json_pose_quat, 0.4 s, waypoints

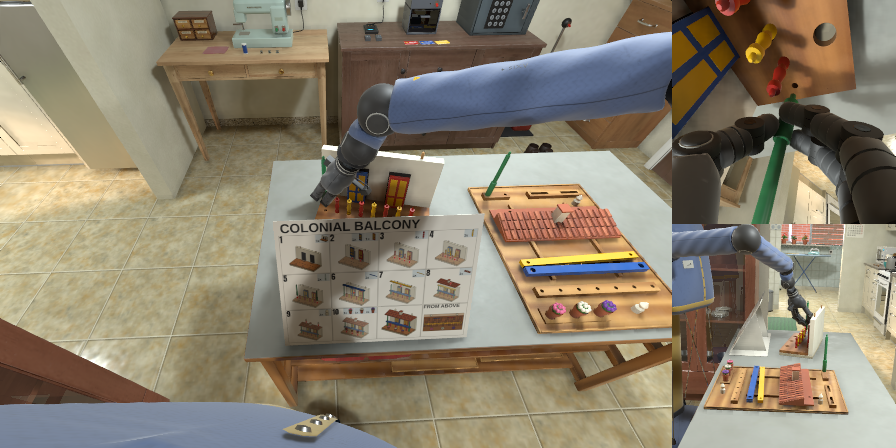R 699 290 891, 27 41 -87, -95 26 -17, 4, tips 0 -16 176, 15 4 175, -15 15 178. Base. Camera 130 28 1481, 60 25 -76, 38 -93 0
{"arm": {"position": [0.699, 0.290, 0.891], "rotation": [0.240, -0.603, 0.756, 0.081], "gripper": 0.004, "thumb": [0.000, -0.016, 0.176], "index": [0.015, 0.004, 0.175], "middle": [-0.015, 0.015, 0.178]}, "base": [0.000, 0.000, 0.000]}

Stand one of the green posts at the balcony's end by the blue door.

{"arm": {"position": [0.700, 0.288, 0.885], "rotation": [0.243, -0.603, 0.756, 0.081], "gripper": 0.000, "thumb": [0.000, -0.009, 0.174], "middle": [-0.015, 0.004, 0.175]}}
